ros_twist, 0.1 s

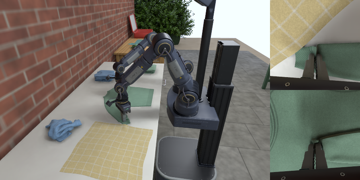R 520 25 821, 0 -1 -100, 13 -99 0, 3. L 434 299 814, 0 0 -100, 64 -77 0, 4. Base. Camera 196 1135 1457, 17 -87 -46, -98 -18 -3

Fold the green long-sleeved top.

right_twist: {linear: {x: 0.007, y: -0.005, z: -0.005}, angular: {x: -0.06, y: 0.01, z: 0.05}}
right_gripper: {position: 0.001}
left_twist: {linear: {x: 0.000, y: 0.000, z: 0.000}, angular: {x: 0.00, y: 0.00, z: 0.00}}
left_gripper: {position: 0.003}
cmd_vel: {linear: {x: 0.000, y: 0.000}, angular: {z: 0.00}}
